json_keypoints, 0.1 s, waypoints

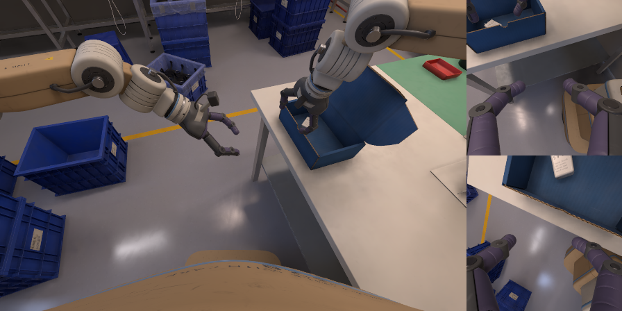R 495 -169 933, 32 7 -94, -76 -57 -30, 73, tips 0 -45 146, 0 45 147. L 405 -2 940, 0 -74 -67, -100 0 0, 49, tips 0 33 146, 0 -33 147. Base. Head 0 56. Camera 95 1 1338, 55 0 -83, 0 -100 0
{"right": {"points": [455.8, -177.7, 1045.7, 530.2, -142.7, 946.7, 459.3, -196.0, 918.3], "thumb": [0.0, -45.1, 145.7], "index": [0.0, 44.7, 146.5]}, "left": {"points": [405.7, 87.1, 1020.5, 370.9, -2.0, 940.2, 440.1, -2.2, 940.2], "thumb": [0.0, 33.1, 146.4], "index": [0.0, -32.7, 146.6]}, "base": [0.0, 0.0, 0.000], "head": [0.000, 0.979]}

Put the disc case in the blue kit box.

{"right": {"points": [387.4, -258.2, 1026.1, 431.2, -202.9, 918.3, 344.4, -235.5, 906.9], "thumb": [0.0, -45.3, 145.7], "index": [0.0, 45.1, 146.5]}, "left": {"points": [406.0, 86.4, 1020.5, 370.8, -2.5, 940.0, 440.7, -2.7, 940.0], "thumb": [0.0, 33.4, 146.6], "index": [0.0, -32.8, 146.5]}, "base": [-0.3, -0.3, 0.001], "head": [0.002, 0.978]}
